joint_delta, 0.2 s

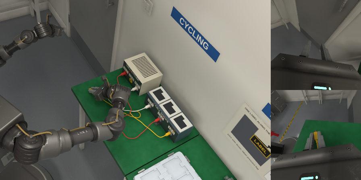R joints 71 28 -80 63 -52 32 -144, 628 -102 35, -1 82 -57, 100 2 0, 13. L joints 48 19 -27 88 -10 -79 -132, 770 284 170, 80 23 -55, 27 -96 0, 34. Torso joints 680. Base. Camera -216 -777 1486, 55 27 -79, 59 -80 14

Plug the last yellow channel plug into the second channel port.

R463551575611532386611487 L500500500499500500500500 B500500500
